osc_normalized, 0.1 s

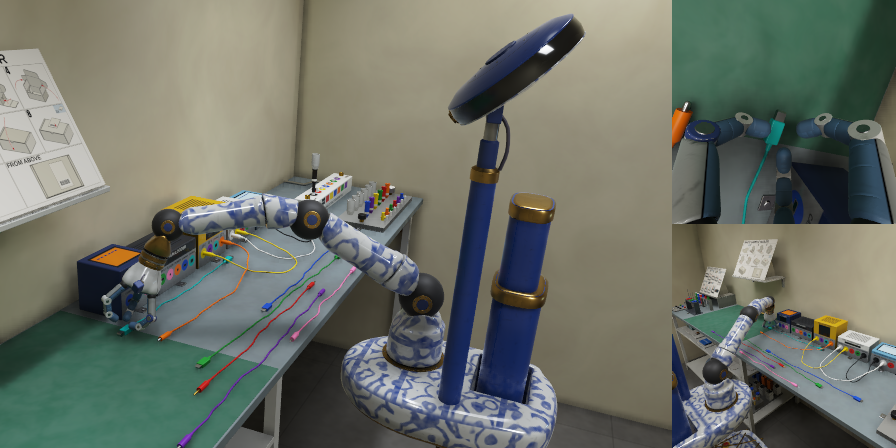R 677 350 824, 25 36 -90, 97 -14 22, 32, tips 0 -24 133, 20 12 133, -21 12 133. Base. Camera -179 1466 1573, 29 -90 -33, -94 -33 8

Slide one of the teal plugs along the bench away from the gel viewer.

[0.002, -0.002, -0.029, 0.000, 0.000, 0.000, 0.43, 0.000, 0.000, 0.000, 0.000, 0.000, 0.000, 0.000, 0.000, 0.000, 0.000, 0.000, 0.000]
